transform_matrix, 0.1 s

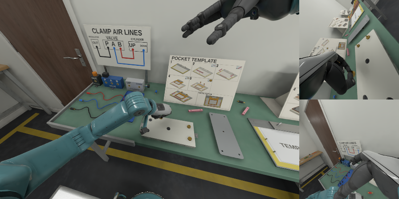R 442 -29 446, -31 77 -55, 93 36 -3, 96, tips 15 -12 123, 21 106 124, 4 106 125. L 484 28 68, 33 6 -94, -48 87 -12, 0, tips 18 -36 106, 20 -52 108, 7 -44 66. Base. Head 13 43. Camera 159 18 491, 71 16 -69, 22 -98 0
right matrix: -0.172 0.934 -0.313 0.442 0.526 0.355 0.773 -0.029 0.833 -0.032 -0.552 0.446; gripper: 0.096; thumb: 0.015 -0.012 0.123; index: 0.021 0.106 0.124; middle: 0.004 0.106 0.125
left matrix: -0.809 -0.483 0.335 0.484 -0.494 0.867 0.059 0.028 -0.319 -0.118 -0.940 0.068; gripper: 0.000; thumb: 0.018 -0.036 0.106; index: 0.020 -0.052 0.108; middle: 0.007 -0.044 0.066
base: 0.000 0.000 0.000
head: 0.220 0.757

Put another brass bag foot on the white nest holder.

left matrix: -0.845 -0.414 0.339 0.465 -0.429 0.903 0.033 -0.006 -0.319 -0.118 -0.940 0.052; thumb: 0.018 -0.038 0.105; index: 0.020 -0.049 0.106
